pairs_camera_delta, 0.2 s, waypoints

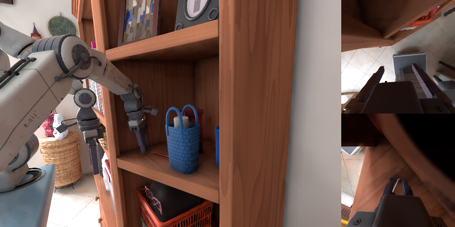R -110 149 705, 20 95 25, 25 -29 92, 24. L -275 188 593, 5 99 16, 51 11 -85, 80. Camera 272, -5 -99 -16

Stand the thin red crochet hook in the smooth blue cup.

R: position x=+0 y=+8 z=+1 | L: position x=+0 y=+0 z=+0
